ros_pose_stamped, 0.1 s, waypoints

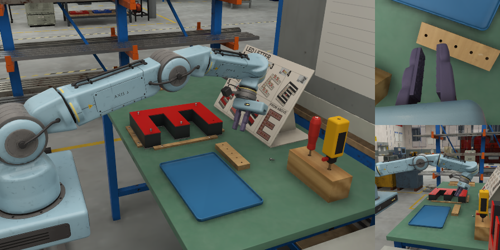R 682 83 125, -44 -33 -83, -50 86 -7, 16. Base. Camera 127 -834 622, 35 84 -42, 92 -38 1
pose: {position: {x: 0.6816, y: 0.0829, z: 0.1247}, orientation: {x: 0.239, y: -0.927, z: 0.109, w: 0.268}}
gripper: {position: 0.0159}
base: {forward: 0.0000, left: 0.0000, turn_left: 0.000}

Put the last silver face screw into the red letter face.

pose: {position: {x: 0.7108, y: 0.0734, z: 0.1251}, orientation: {x: 0.093, y: -0.977, z: 0.043, w: 0.185}}
base: {forward: 0.0000, left: 0.0004, turn_left: 0.000}
